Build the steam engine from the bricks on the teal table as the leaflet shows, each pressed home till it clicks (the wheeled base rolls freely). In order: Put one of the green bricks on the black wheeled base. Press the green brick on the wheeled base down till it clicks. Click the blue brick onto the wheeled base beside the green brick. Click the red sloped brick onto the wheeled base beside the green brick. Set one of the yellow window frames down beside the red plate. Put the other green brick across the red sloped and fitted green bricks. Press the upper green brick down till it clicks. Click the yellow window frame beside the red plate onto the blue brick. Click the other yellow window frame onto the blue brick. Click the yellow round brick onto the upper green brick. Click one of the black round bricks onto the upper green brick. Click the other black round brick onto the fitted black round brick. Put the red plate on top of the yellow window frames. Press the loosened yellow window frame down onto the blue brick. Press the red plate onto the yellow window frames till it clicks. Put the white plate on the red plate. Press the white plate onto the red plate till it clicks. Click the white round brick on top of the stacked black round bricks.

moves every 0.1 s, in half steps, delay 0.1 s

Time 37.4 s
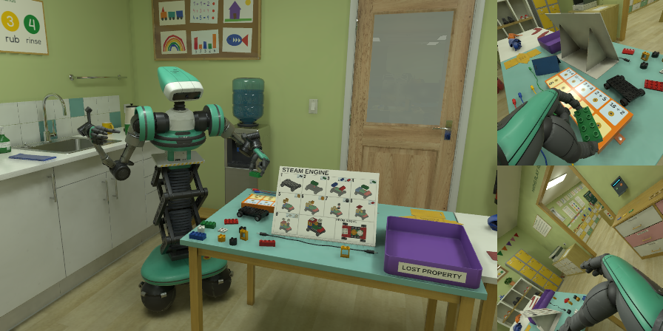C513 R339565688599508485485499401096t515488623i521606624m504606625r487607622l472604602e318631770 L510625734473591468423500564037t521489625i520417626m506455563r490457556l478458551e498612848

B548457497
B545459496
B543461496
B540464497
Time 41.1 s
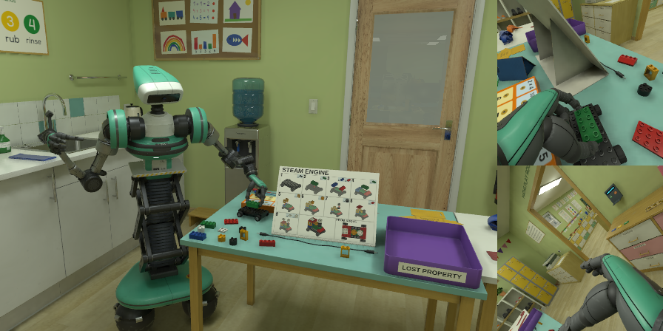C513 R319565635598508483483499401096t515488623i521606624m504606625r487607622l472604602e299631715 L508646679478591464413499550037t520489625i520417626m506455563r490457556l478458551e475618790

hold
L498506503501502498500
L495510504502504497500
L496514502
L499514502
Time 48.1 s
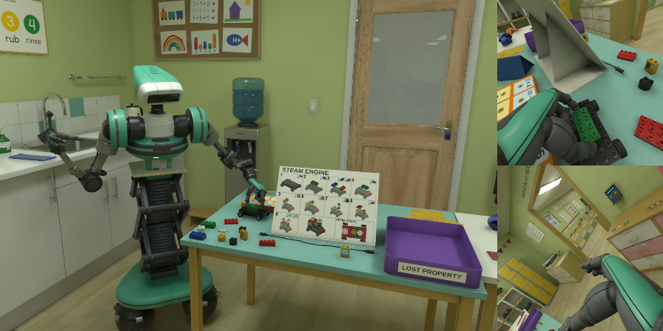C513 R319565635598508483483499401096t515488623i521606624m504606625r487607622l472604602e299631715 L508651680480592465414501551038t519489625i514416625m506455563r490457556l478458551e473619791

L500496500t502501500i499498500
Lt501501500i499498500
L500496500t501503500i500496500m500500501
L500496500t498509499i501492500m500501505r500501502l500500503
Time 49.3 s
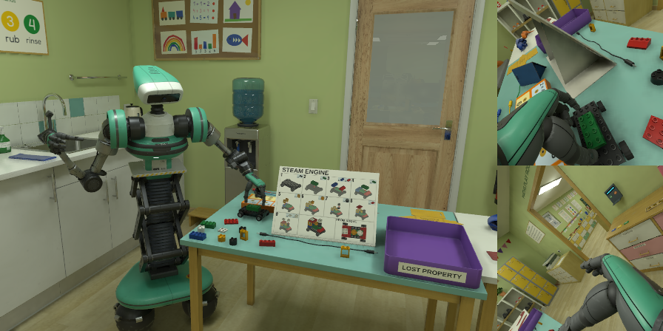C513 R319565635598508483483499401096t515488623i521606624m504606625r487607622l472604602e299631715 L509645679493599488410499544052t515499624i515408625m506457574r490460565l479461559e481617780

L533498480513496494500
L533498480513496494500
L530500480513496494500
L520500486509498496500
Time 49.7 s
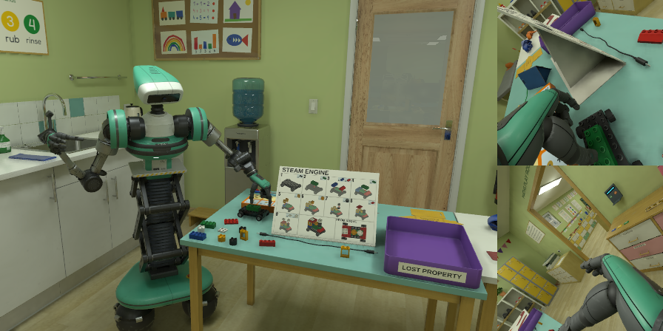C513 R319565635598508483483499401096t515488623i521606624m504606625r487607622l472604602e299631715 L516645675498600498409498542052t515499624i515408625m506457574r490460566l478461559e485616771

L508498493
hold
hold
hold
hold
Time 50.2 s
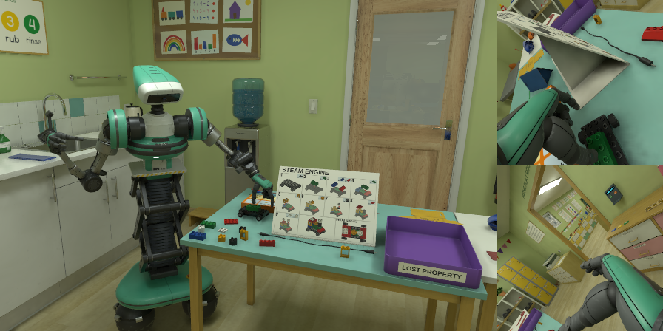C513 R319565635598508483483499401096t515488623i521606624m504606625r487607622l472604602e299631715 L518645674499600501409498541052t515499624i515408625m506457574r490460566l478461559e486615767

L500502500
hold
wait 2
L500500500501502498500
L498500496501506498500
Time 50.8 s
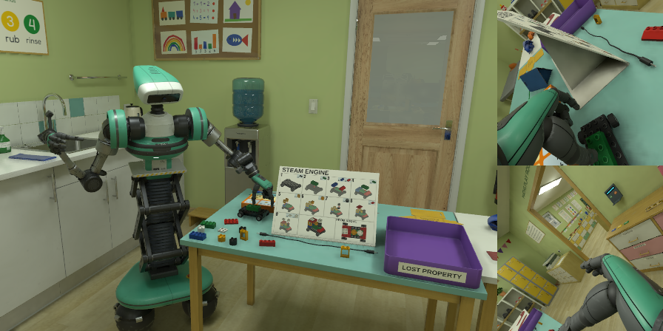C513 R319565635598508483483499401096t515488623i521606624m504606625r487607622l472604602e299631715 L518645674499600501409499541052t515499624i515408625m506457574r490460566l478461559e486615767

L494500494499508497500
L496504495
L498510499
L500512500
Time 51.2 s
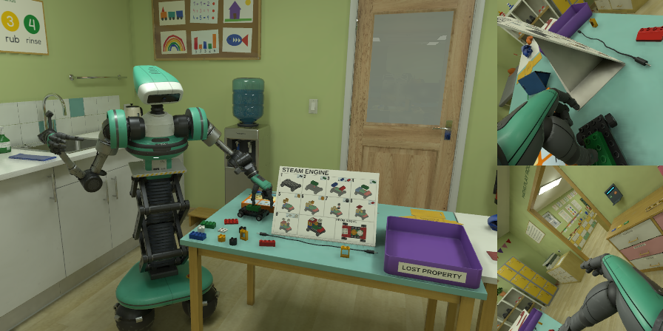C513 R319565635598508483483499401096t515488623i521606624m504606625r487607622l472604602e299631715 L517646673500600501411500545052t515499624i515408625m506457574r490460566l478461559e486615767

L500512500
L499512502
L499514502t500499500
L499518502
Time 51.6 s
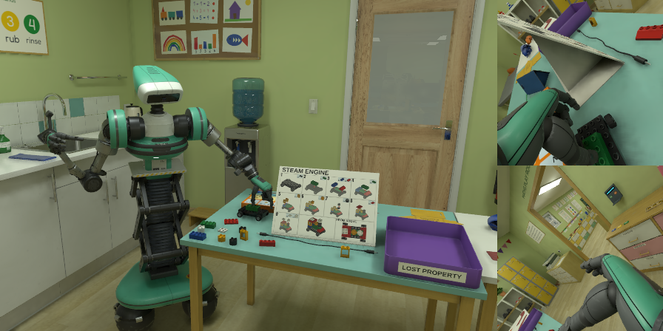C513 R319565635598508483483499401096t515488623i521606624m504606625r487607622l472604602e299631715 L517647673500600501410500545053t515500624i515408625m506457574r490460566l478461559e485616767

L502522501
L501526503500500500500t500495501
L499530502
L499532502t501493501
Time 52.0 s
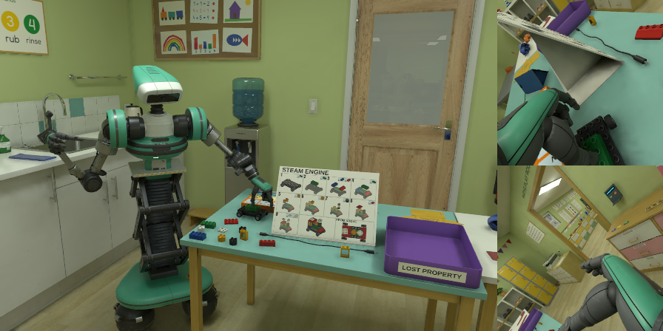C513 R319566635598508483483499401096t515488623i521606624m504606625r487607622l472604602e299631715 L517648673498600501410498545056t514503624i515408625m506457574r490460566l478461559e485616767

L501536503
L502540504t502490501
L503504499499500497500t502489501
L502502501500500496500t502488501
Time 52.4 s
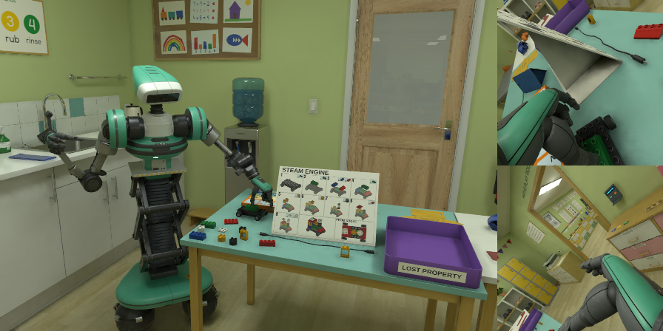C513 R318566636598508483483499401096t515488623i521606624m504606625r487607622l472604602e299631715 L517648673496600501411496545056t514503624i515408625m506457574r490460566l478461559e485616767

Lt502491501
hold
L499506502t501497501
hold
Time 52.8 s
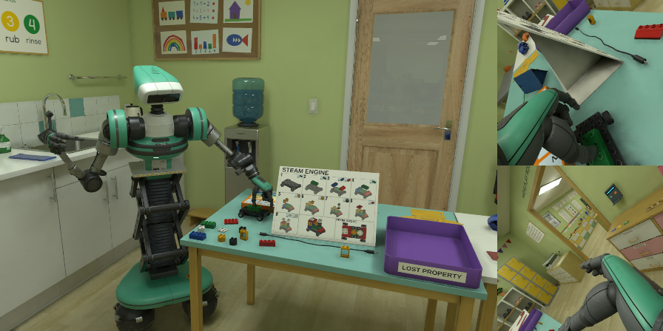C513 R319565635598508483483499401096t515488623i521606624m504606625r487607622l472604602e299631715 L517647673498600501411497545046t516493625i515408625m506457574r490460566l478461559e485616767

L502502501500500496500t501500500
L501494503t501500500
L501484503t500501500
L500474500t499502500
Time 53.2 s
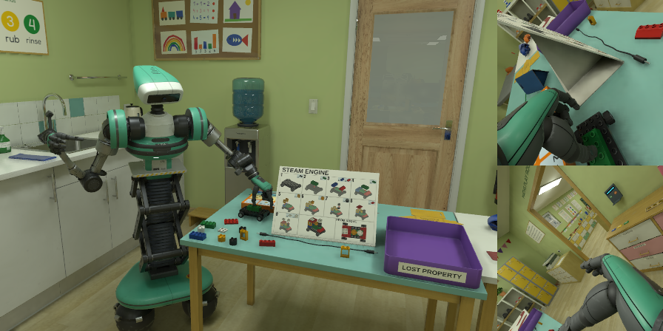C513 R319566635598508483483499401096t515488623i521606624m504606625r487607622l472604602e299631715 L517647673499600502411498545047t516494625i515408625m506457574r490460566l478461559e485616767

L500476500t499504499
hold
hold
L500500500
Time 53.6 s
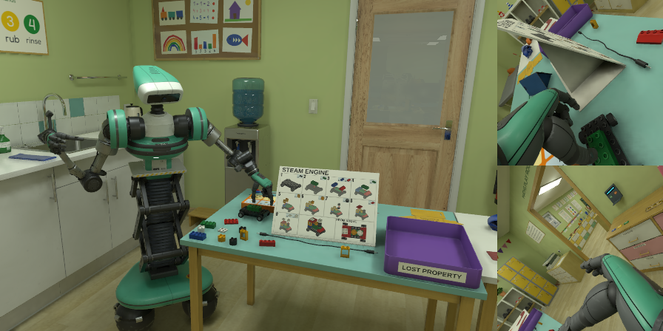C513 R319565635598508483483499401096t515488623i521606624m504606625r487607622l472604602e299631715 L517643673500600501411499545051t515498624i515408625m506457574r490460566l478461559e486615767

hold
L500486500
L500464500498498499500
L485452486494498503500
L457456463484496507500
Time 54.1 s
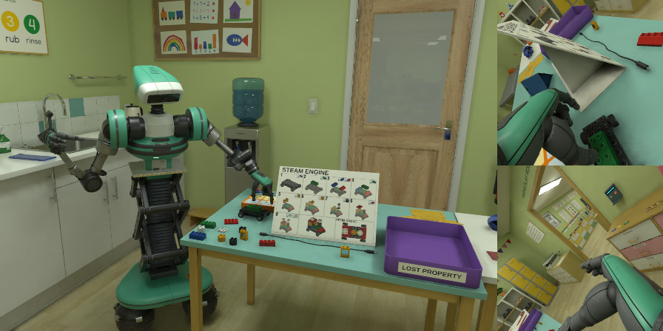C513 R319565635598508483483499401096t515488623i521606624m504606625r487607622l472604602e299631715 L517640673500600501410499544051t515498624i515408625m506457574r490460566l478461559e487614766

L434468443481496510500
L423484434483496509500
L434494446488498505500
L466498471
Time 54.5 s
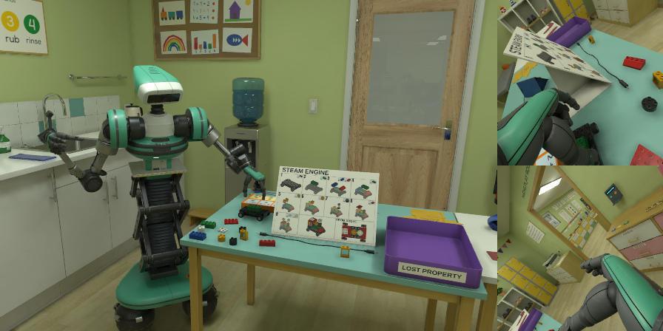C513 R319565635598508483483499401096t515488623i521606624m504606625r487607622l472604602e299631715 L505633663494599490409499542051t515498624i515408625m506457574r490460566l478461559e483618758

L492500493497500501500
hold
hold
hold
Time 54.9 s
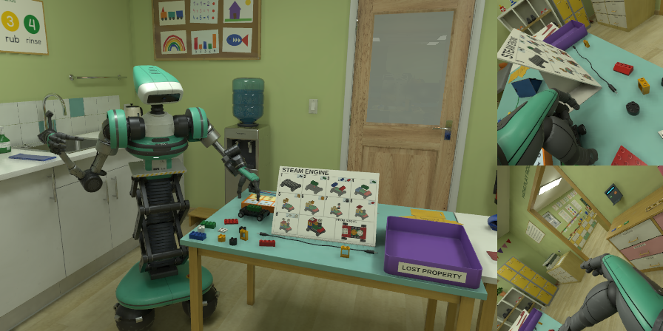C513 R319565635598508483483499401096t515488623i521606624m504606625r487607622l472604602e299631715 L501633659494599487409500542051t515498624i515408625m506457574r490460566l478461559e482619755

L465502473496500502500t500498500i500502500e492504477
R500500500 L433506445493498505500t500493501i500506501e477512452
L417508428490498506500t500498500i500503500e464516439
L417508428488498505500e458514441
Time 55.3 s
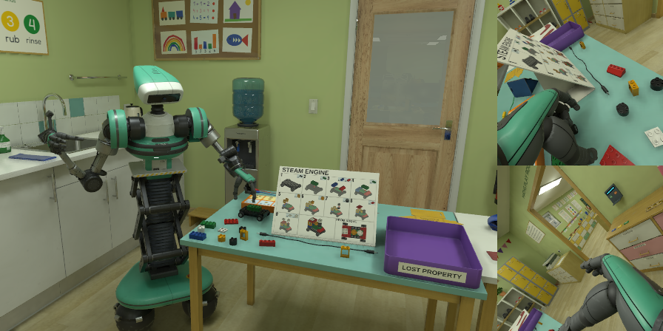C513 R319565635598508483483499401096t515488623i521606624m504606625r487607622l472604602e299631715 L492634651492598483409499541045t515494624i515412626m506457574r490460566l478461559e478621747

L416510430488498505500i500499500e457512443
L417512431488498505500e456512444
L418514429488498505500e453510445
L418516429488496505500e451506448
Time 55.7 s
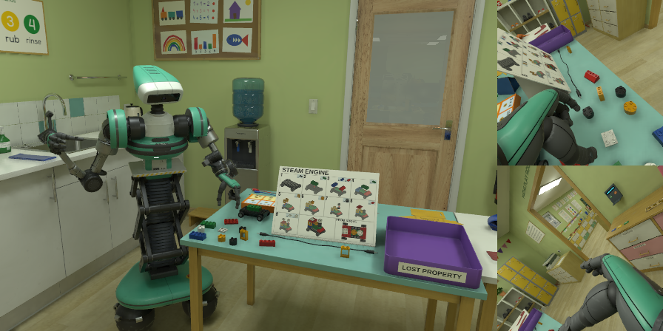C513 R319566635598508483483499401096t515488623i521606624m504606625r487607622l472604602e299631715 L477636638489597477408499540047t515496624i515411626m506457574r490460566l478461559e471623738

L417520431487496506500
L418524434485498505500e461496459
L427532439483498506500e480490467
L438538448483496506500e494488475
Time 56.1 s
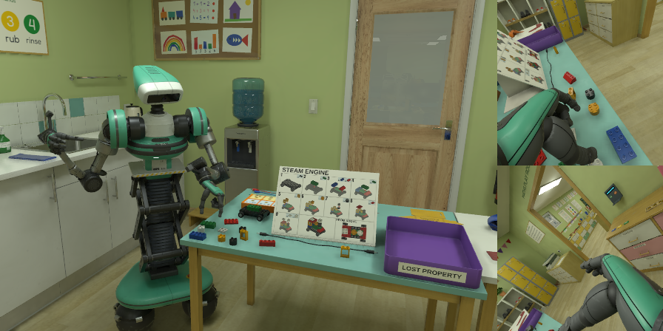C513 R319566635598508483483499401096t515488623i521606624m504606625r487607622l472604602e299631715 L459640623486594468407499538047t515496624i515411626m506457574r490460566l478461559e461623727

L459542467485496505500e497496489
L481538484490498506500
L497524498
hold
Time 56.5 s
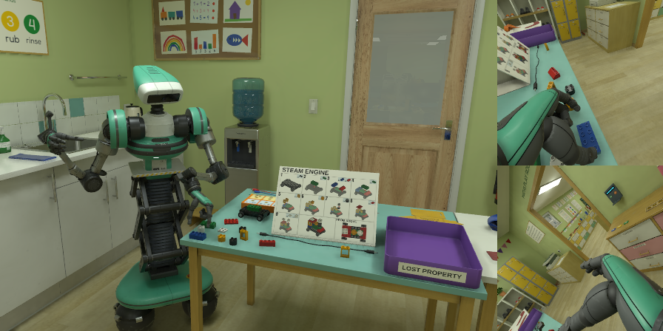C513 R319566635598508483483499401096t515488623i521606624m504606625r487607622l472604602e299631715 L450648615484590458407500536047t515496624i515411626m506457574r490460566l478461559e459622724

L502500501
hold
L500502500
L497516501498500499500
L494532503
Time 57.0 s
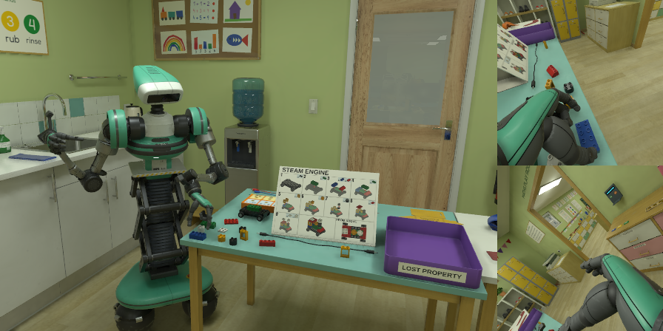C513 R319566635598508483483499401096t515488623i521606624m504606625r487607622l472604602e299631715 L450649615483589458407500536047t515496624i515411626m506457574r490460566l478461559e459623725

L494540503
L497538501
L500532500
L500522500
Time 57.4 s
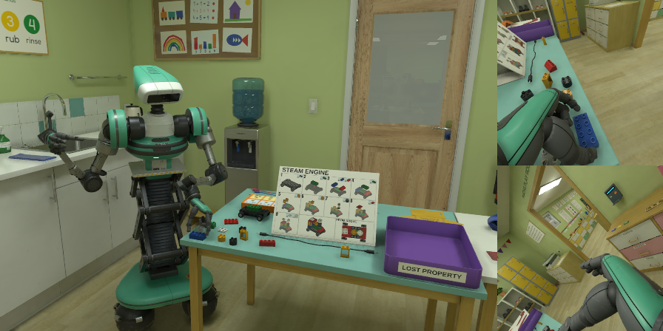C513 R319566635598508483483499401096t515488623i521606624m504606625r487607622l472604602e299631715 L449657615484589457407500536047t515496624i515411626m506457574r490460566l478461559e458624727

L500512500
hold
hold
hold
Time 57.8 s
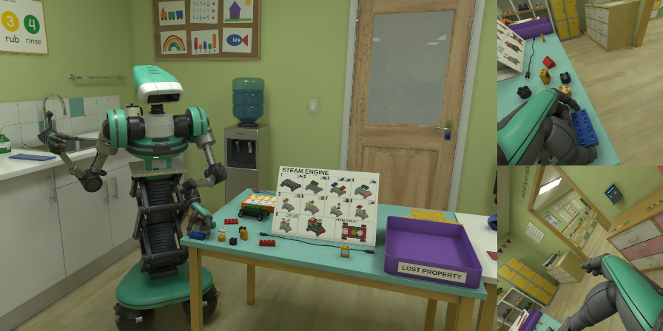C513 R319566635598508483483499401096t515488623i521606624m504606625r487607622l472604602e299631715 L449660615484589457407500536047t515496624i515411626m506457574r490460566l478461559e457625727

hold
hold
L500498500
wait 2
L500498500t500493501i500504500
Lt500488501i500510500
Lt500488500i500511500
Lt500502500i500500499
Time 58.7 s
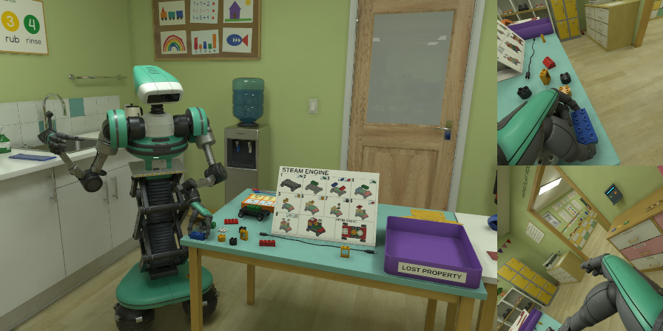C513 R319566635598508483483499401096t515488623i521606624m504606625r487607622l472604602e299631715 L449660615484589457407500536039t515490625i515415626m506457574r490460566l478461559e457625727

Lt501487499i502515499m500500499r500500499l501500499
Lt502469494i503531494m500500497r500500497l501500497
Lt503457489i504541490
Lm500500497r500500497l501500497
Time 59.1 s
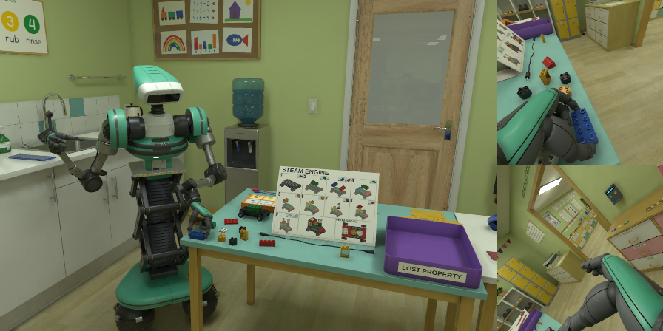C513 R319566635598508483483499401096t515488623i521606624m504606625r487607622l472604602e299631715 L449660615484589457407500536037t515489625i515417625m506457572r490460564l479461557e457625727

Lt503456487i505543487m500500497r500500497
Li506544487m500500497l501499498
Lm500500497r500500497l500500498
hold
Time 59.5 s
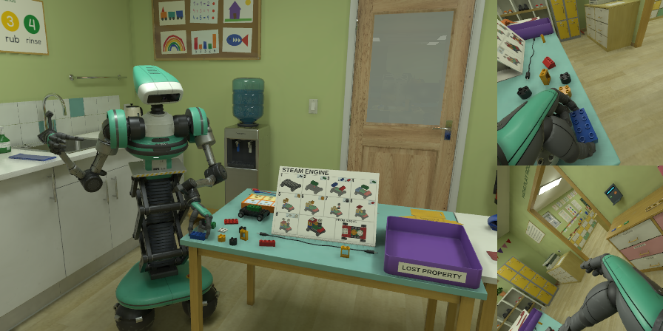C513 R319566635598508483483499401096t515488623i521606624m504606625r487607622l472604602e299631715 L449659615484589457407500536036t516488625i513416625m506457568r490460561l479461555e457625727

Lm500500497r500499497l500500498
R505510496501500505500 L500486500
R515528486503498515500 L501464503
R526546476504496525500 L506438510500504500500t502458487m500499498r500499499l500499499e522490501
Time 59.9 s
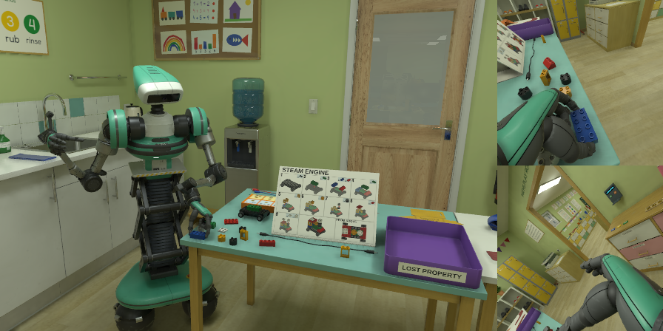C513 R321568634598513483483499401096t515488623i521606624m504606625r487607622l472604602e299630715 L449656615484589457407500536036t516488625i513416625m506457565r490459558l479461552e458624727

R533560468506494534500 L516418523500508500500e536488509
R537566464507494536500 L529410538500512500500e548488521
R540570463506494538500 L540414554503512499500m500499499r499499499l500499499
R541570461505496540500 L547424567503512499500
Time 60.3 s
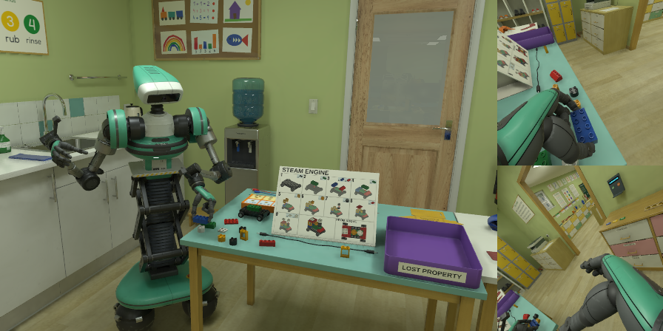C513 R327581628593534488488499401096t515488623i521606624m504606625r487607622l472604602e295628715 L453641621481589458409500541037t515488624i513416625m506456563r490458557l478460552e464623729

R545568462505496540500 L552434574503512499500
R549568464505496540500 L556446579503512499500
R550570466503496539500 L560454584503512499500
R553570468503496539500 L563464587502512501500e557478589
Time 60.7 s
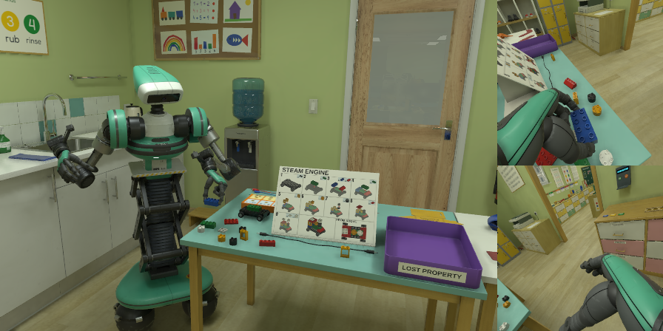C513 R336597620580559493492500400096t515488623i521606624m504606625r487607622l472604602e289625713 L464628636479590461413500549037t515488624i513416625m506455563r490458556l478459551e475621740

R557568473503496539500 L564472588502512501500e556470599
R559568479503496539500 L566482589503512499500
R560570484501494538500 L569490589503512499500
R556568491502494536500 L571498585503514499500
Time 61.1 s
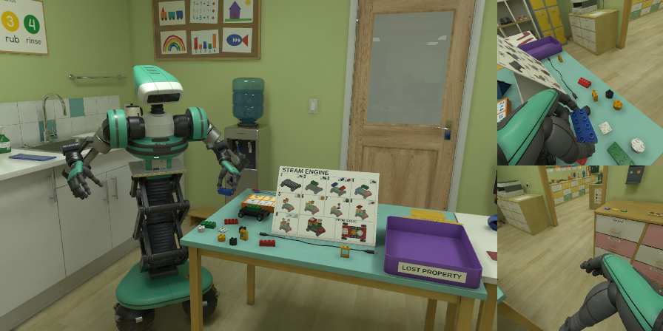C513 R347613615561579497496500400096t515488623i521606624m504606625r487607622l472604602e284620707 L477623655476590464417500556037t515488624i513416625m506455563r490458556l478459551e486615760

R552562498500496535500 L574506580501514498500
R537546501501498526500 L562510576501512498500
R518522501499500513500 L541512573501510498500
L522508557
